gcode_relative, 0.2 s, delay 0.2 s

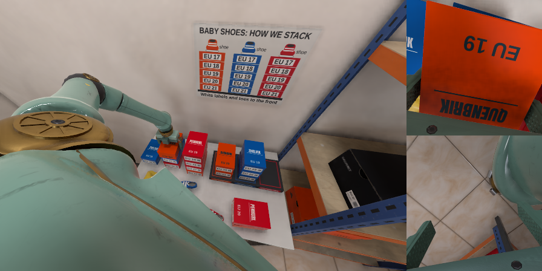R 26 -310 561, 0 0 -100, 1 100 0, 110. L 310 489 859, 0 -1 -100, 52 -86 1, 110. Base. Head 41 50. Camera 86 50 1506, 48 42 -77, 65 -76 0

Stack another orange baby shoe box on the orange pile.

T2 G91 G1 X0.0 Y0.2 Z0.6 A0.0 B0.0 C0.0 S93.8
